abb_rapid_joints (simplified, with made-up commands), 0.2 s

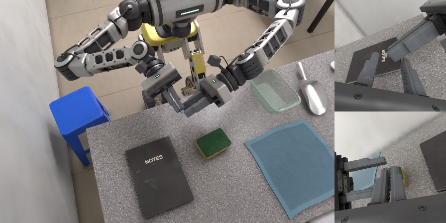R joints 67 66 -52 135 -149 63 84, 503 -201 132, 96 20 -21, 11 -92 -38, 5. L joints 107 10 -99 72 -30 31 -85, 516 -180 130, 12 -92 -39, -81 14 -57, 38. Torso joints 222. Camera 807 -338 691, -47 16 -87, 34 94 -2
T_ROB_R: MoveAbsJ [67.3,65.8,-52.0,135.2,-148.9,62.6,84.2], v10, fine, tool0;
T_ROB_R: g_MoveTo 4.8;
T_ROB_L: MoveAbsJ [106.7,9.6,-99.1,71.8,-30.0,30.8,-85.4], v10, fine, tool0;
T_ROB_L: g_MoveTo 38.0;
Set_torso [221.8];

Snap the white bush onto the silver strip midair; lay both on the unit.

T_ROB_R: g_MoveTo 0.0;
T_ROB_L: MoveAbsJ [105.9,7.7,-99.0,70.0,-30.3,30.4,-85.5], v80, fine, tool0;
